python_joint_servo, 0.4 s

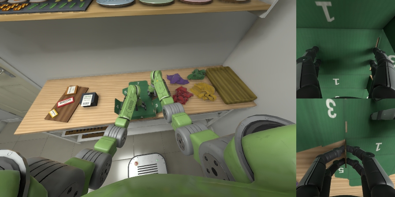R joints -6 31 19 43 149 107 62, 643 -120 914, 7 7 -100, 0 100 7, 0, tips 18 -6 146, 18 6 147, -18 6 145, -18 -6 146. L joints -20 16 22 57 140 118 70, 537 30 879, -1 0 -100, 1 100 0, 126, tips 19 74 147, 18 -74 146, -18 -74 147, -18 74 147. Torso joints 824. Base. Camera 107 -10 1659, 56 -7 -83, -13 -99 0
right.servo_j([-0.110, 0.536, 0.336, 0.754, 2.604, 1.876, 1.084])
right.gripper.move(0.000)
right.move_thumb(0.018, -0.006, 0.146)
right.move_index(0.018, 0.006, 0.147)
right.move_middle(-0.018, 0.006, 0.145)
right.move_ring(-0.018, -0.006, 0.146)
left.servo_j([-0.352, 0.277, 0.388, 1.003, 2.450, 2.060, 1.223])
left.gripper.move(0.126)
left.move_thumb(0.019, 0.074, 0.147)
left.move_index(0.018, -0.074, 0.146)
left.move_middle(-0.018, -0.074, 0.147)
left.move_ring(-0.018, 0.074, 0.147)
torso.move(0.824)
base.move(0.000, 0.000, 0.000)

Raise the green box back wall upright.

right.servo_j([-0.109, 0.551, 0.323, 0.743, 2.612, 1.860, 1.093])
right.move_thumb(0.018, 0.026, 0.124)
right.move_index(0.018, -0.039, 0.109)
right.move_middle(-0.018, -0.035, 0.113)
right.move_ring(-0.018, 0.036, 0.112)
left.servo_j([-0.361, 0.344, 0.315, 0.941, 2.506, 1.955, 1.289])
left.move_middle(-0.018, -0.074, 0.146)
